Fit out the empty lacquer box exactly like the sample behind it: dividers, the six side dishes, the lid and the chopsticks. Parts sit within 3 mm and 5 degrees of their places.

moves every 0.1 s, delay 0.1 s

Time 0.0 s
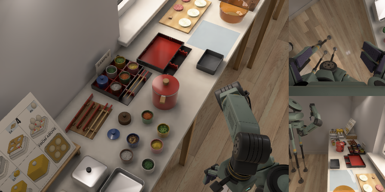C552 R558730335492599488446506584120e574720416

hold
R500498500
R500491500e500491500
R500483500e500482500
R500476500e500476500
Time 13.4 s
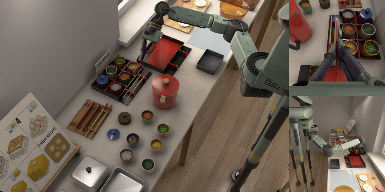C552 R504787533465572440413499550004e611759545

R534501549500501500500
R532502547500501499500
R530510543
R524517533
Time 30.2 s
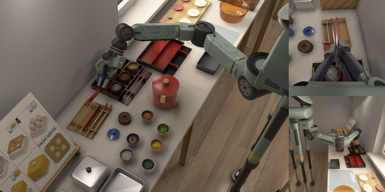C552 R460782488457572446421499562004e576754538

R530500531500519499500
R531500531500519500500
R530500531500519500500
R530500531500519500500
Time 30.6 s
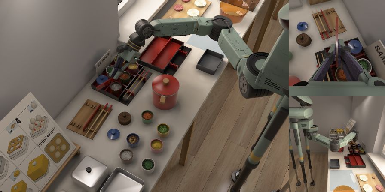C552 R472782500444572459441499581004e596751544

R530500531500519499500
R531500531500519499500
R531500531500519500500
R531501531500519500500
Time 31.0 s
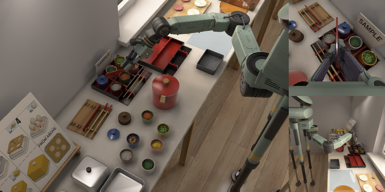C552 R485782513435572476465500594004e615747545

R531500532500519500500
R531500532500519499500
R530500531500519499500
R531500532500519500500
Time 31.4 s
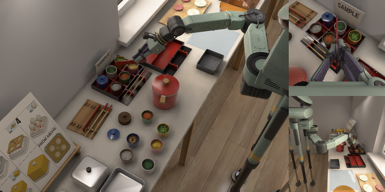C552 R497782526431572494492500600004e630743543

R531500532500519500500
R531500531500519500500
R530501530500519499500
R532501532500520499500
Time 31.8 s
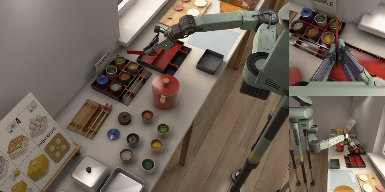C552 R510782539432572513519500598004e643742540

R532500532500519500500
R533501533500519500500
R535505535500516500500e526499487
R537512536500512499500
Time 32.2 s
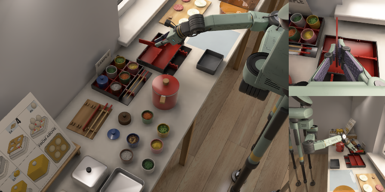C552 R523782552438572531544500590004e653742535

R531522531
R523530523500502500500
R513527513
R507520506
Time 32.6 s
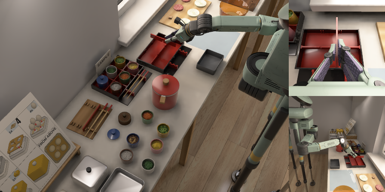C552 R535792564441572535551500586004e661748530

R502510501
hold
hold
hold
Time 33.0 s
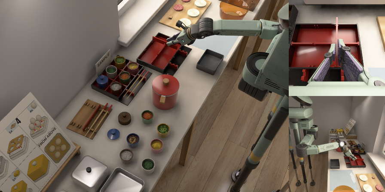C552 R536795565441572535551500586004e662749530

R500501500
R500503500500500499500
R500505500
R500505500
R500505500
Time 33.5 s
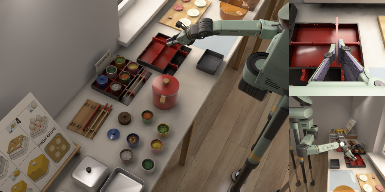C552 R536797565441573535551500586004e661750530

R500505501
R500506500
R500506500
R500506500
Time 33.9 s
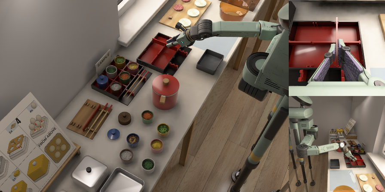C552 R536799565441573535551500586004e661751530

R500506500
R500506500
R500506500
R500506500
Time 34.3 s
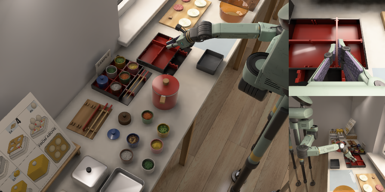C552 R536801565441573535551500586004e661753530

R500506500
R500505500
hold
hold
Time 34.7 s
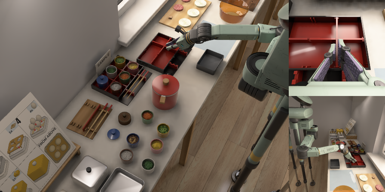C552 R536803565441572536551500586004e661755530

hold
R500500500500500500510
R500500500500500500507
hold
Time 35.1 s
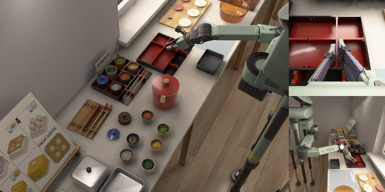C552 R536803565441572536551500586011e661755530

hold
R500496500
R500489500
R499481499
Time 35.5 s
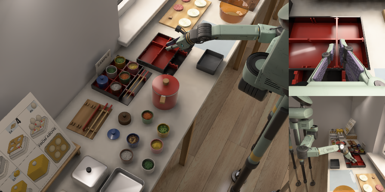C552 R536802565441572536551500586013e661754530

R497474497
R491471491e493478506
R483468482500499500500
R474472472500496500500
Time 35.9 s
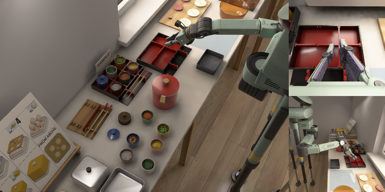C552 R532790561441572535551500586013e659746532

R467481464500491500500
R464491461500486500500
R466497463500482500500
R468499465500480500500
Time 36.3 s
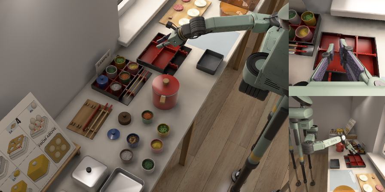C552 R519785546436573525536499593013e648743537

R469500466500480500500
R470500467499480500500
R470500466499479501500
R471500468500480501500
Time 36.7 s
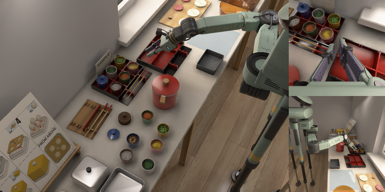C552 R507785533432573505507500600013e638743541

R470500467500480501500
R471500467500481500500
R471500467499481500500
R471500467500481500500
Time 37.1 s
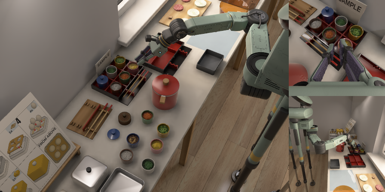C552 R496785520432573488483500599013e628745544

R471500467500480501500
R471500467500480501500
R471500467499480500500
R471500466500480500500
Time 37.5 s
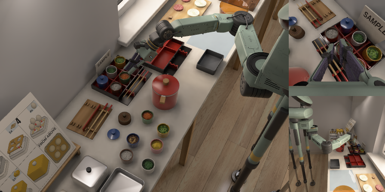C552 R483785505439572468453500588013e608749545

R471500466500480500500
R471500467500480501500
R471500468500481501500
R471500467500481500500
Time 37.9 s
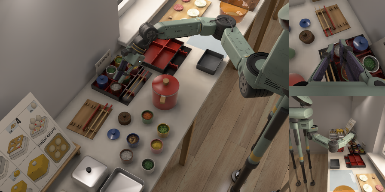C552 R471785492450572452430500572013e588753542

R471499467500480500500
R469500465500481500500
R467502463500483501500
R466506462500486501500
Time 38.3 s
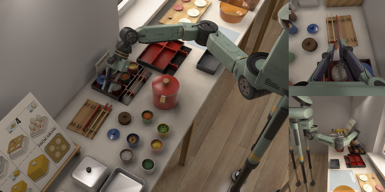C552 R458785478465572440414500551013e567754533

R469516466500492501500
R477523475
R486522485500500500500
R493515494
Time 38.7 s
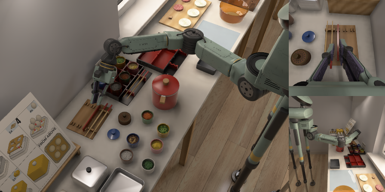C552 R448792466470572437410500543013e554757525

hold
hold
hold
hold
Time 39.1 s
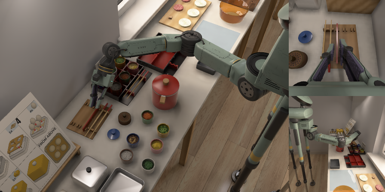C552 R448794466470572437410500544013e554758524

R498505497
R497511494
R497516493
R498517497
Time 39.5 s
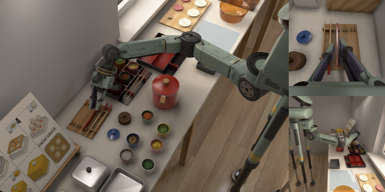C552 R447798464470572437410500544013e553760523

R499516499
R500513499
R500508499
hold
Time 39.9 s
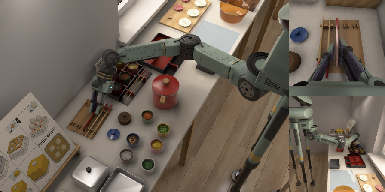C552 R446803463470572437410500544013e553763522

hold
R500500500500500500487
hold
hold
hold
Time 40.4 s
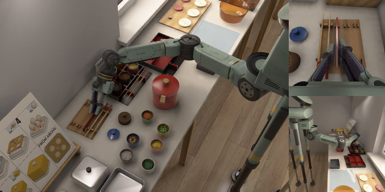C552 R446803464470572437410500544005e553763522

hold
hold
hold
hold
R500492500
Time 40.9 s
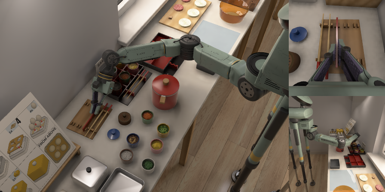C552 R446803464470572437410500544004e553763522

R501484501
R503476503
R507473507
R514468515
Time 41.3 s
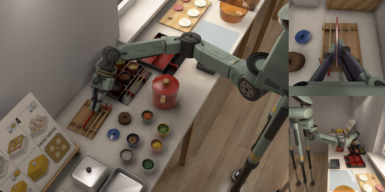C552 R448795465470572438410500544004e554759524

R523467524500502500500
R529474531500507500500
R532484534500513500500
R530494532500517500500
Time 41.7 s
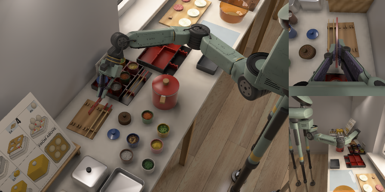C552 R458785476463572441415500553004e568754534

R527499529499519500500
R525500527499519500500
R526501527500519499500
R526500527500519499500
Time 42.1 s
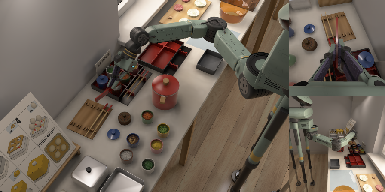C552 R469784488449572453432500574004e587752542

R526500528500519499500
R525500528500519500500
R525500528500519500500
R526500528500520500500
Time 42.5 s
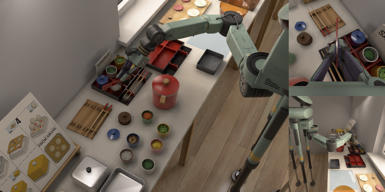C552 R480784499438572469455500589004e604746545

R526500528500520499500
R526500528500520499500
R526500528500519500500
R525500527500519500500
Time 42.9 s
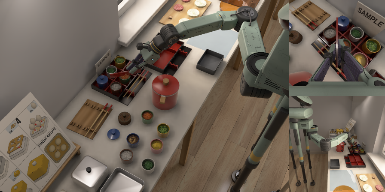C552 R490784511432572487481500598004e619741545

R525500527500520500500
R526500528500520499500
R527500528500520499500
R526500528500519500500
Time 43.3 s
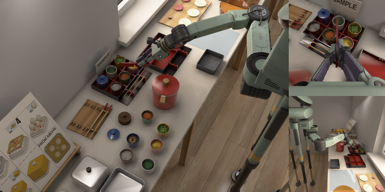C552 R501784522431572506509500600004e630739543

R526500528500520500500
R526500528500520500500
R527501528500519499500
R531503532500518499500e523500492
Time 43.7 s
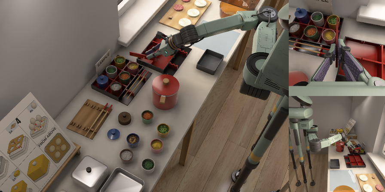C552 R512784534435572525536500593004e639739541

R534506535500517500500e527500489
R531515532500511500500
R525524526500505500500
R515525516
